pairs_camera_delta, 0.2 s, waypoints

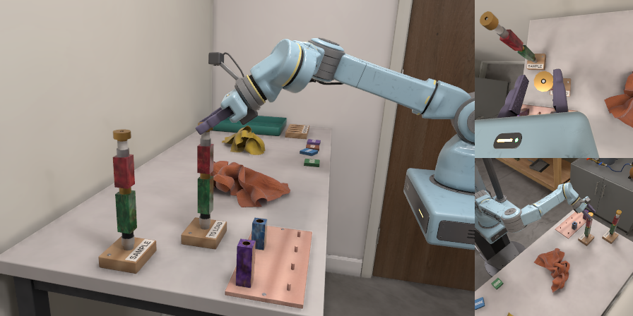R -61 -69 768, -83 53 18, 3 -28 96, 43. Base. Camera 399, 3 -96 -29

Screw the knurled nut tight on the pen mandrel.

position x=+42 y=-29 z=-5 rotation rx=+0.0 ry=+0.1 rz=+0.0 | base forward=+0 left=+0 turn_left=+0.0
